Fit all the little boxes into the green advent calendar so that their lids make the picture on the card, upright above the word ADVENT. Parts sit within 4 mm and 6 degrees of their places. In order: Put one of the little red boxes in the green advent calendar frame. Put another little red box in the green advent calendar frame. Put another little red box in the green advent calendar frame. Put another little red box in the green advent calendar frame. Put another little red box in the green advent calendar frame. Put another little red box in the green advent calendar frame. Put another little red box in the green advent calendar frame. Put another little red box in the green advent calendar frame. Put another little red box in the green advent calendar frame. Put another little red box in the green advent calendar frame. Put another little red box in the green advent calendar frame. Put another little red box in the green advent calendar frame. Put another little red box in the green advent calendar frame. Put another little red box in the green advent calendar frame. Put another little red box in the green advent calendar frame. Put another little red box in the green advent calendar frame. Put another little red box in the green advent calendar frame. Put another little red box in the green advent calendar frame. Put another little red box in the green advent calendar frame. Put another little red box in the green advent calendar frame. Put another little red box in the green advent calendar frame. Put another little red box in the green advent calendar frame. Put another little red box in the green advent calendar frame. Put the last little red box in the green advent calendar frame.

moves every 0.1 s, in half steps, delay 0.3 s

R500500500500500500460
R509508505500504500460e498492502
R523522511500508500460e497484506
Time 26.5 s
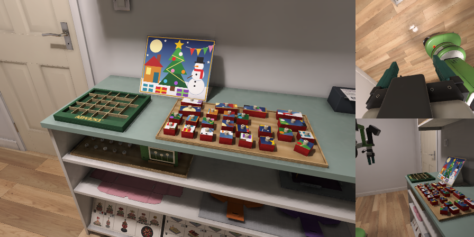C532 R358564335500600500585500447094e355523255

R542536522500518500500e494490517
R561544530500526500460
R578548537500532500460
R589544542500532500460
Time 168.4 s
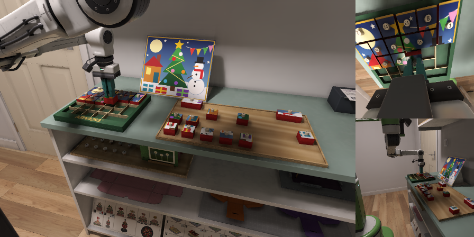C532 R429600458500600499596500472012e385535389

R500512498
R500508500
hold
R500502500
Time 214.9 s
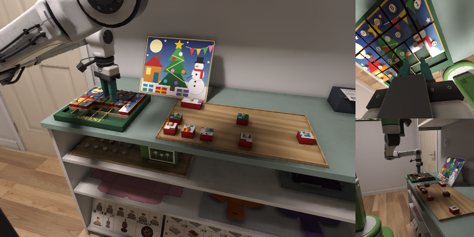C532 R435597448500600500578500437030e386541382

R609498484498526500500
R609500484500526498500e547514585
R609500484500526498500e547488599
R609500484500526500500e559488603
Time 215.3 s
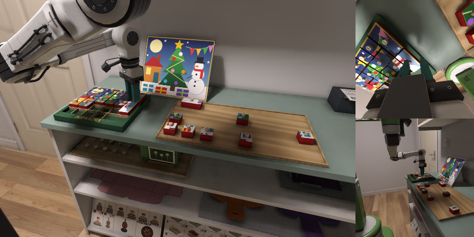C532 R459597445500600500563500423030e392545396

R609500484500528500500e574504593
R609500482500528498500
R609498484500526498500
R609498484500526500500e598494582
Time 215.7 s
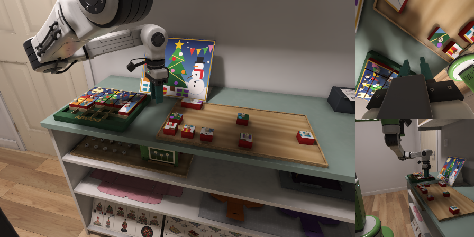C532 R482597441499600500547500412030e404545417

R609500484500528500500e604476584
R609500484500528500500e608482571
R609500484500526498500e610496551
R609498484500526498500
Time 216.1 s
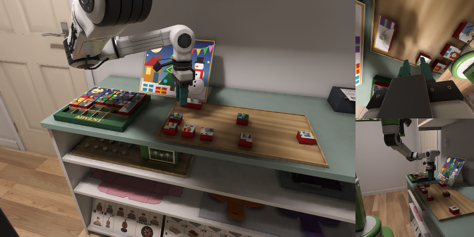C532 R506597438500600500529500404030e424547434

R609500484500526498500
R611502484500526498500
R605506486500528498500
R595510486500528500500
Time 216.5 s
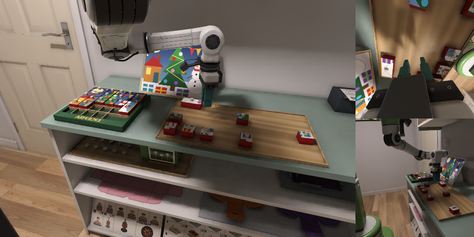C532 R529597434499600500509500400030e448545447

R578512488500526500500e580490505
R560514492500526498500e558488502
R539512497502524498500
R523508497502518498500
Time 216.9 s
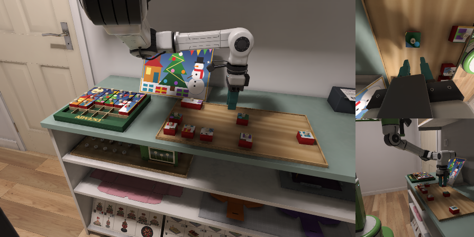C532 R551599431499600499488499401030e471544450

R510506497500512498500
hold
R500502500
hold
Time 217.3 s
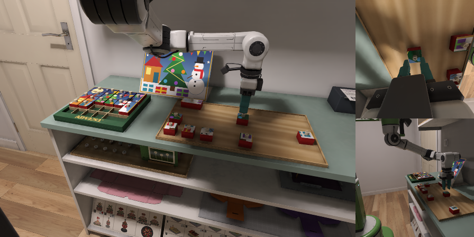C532 R561601429500600500472500404030e481542450

hold
hold
R500512500
R500526498
R500524498
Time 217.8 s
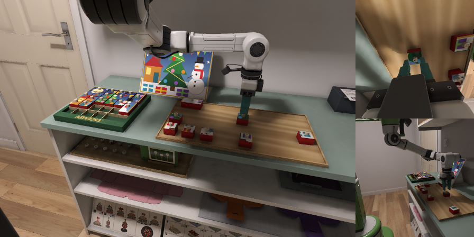C532 R561602429500600500470500405030e481542450

R500514498500500500470
R500508500
hold
R500502500
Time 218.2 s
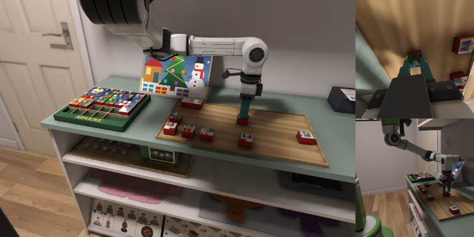C532 R562606429500600500470500405030e481544449

hold
hold
hold
hold
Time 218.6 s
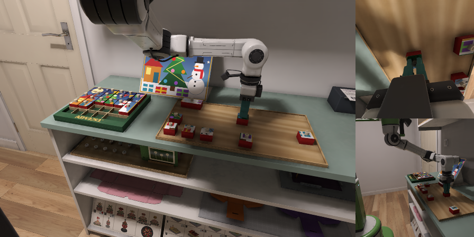C532 R562607429500600500470500405012e481545449

hold
R500484498
R500466498
R500450500
R496444501
R484450502
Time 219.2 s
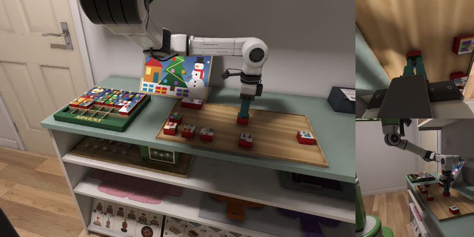C532 R562605429500600500470500405012e481545449

R467460504
R442474509e446486511
R420486512e422490508
R401494513e401498499
